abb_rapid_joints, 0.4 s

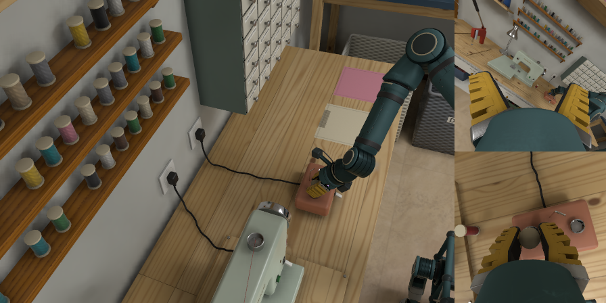R joints -29 -64 -110 131 32 -54 108, 15 -618 104, -5 -56 -83, -100 9 0, 27. L joints 7 7 1 131 78 68 66, 432 68 506, 21 -98 -7, -88 -22 41, 87. Torso joints 192. Camera 839 -479 1172, -60 -31 -74, -39 92 -7
T_ROB_R: MoveAbsJ [-28.6,-63.8,-110.1,130.9,32.4,-53.9,108.0], vmax, fine, tool0;
T_ROB_R: g_MoveTo 27.0;
T_ROB_L: MoveAbsJ [6.9,6.8,0.8,131.2,78.5,68.1,65.7], vmax, fine, tool0;
T_ROB_L: g_MoveTo 87.0;
Set_torso [192.3];

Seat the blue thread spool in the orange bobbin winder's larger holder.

T_ROB_R: g_MoveTo 39.1;
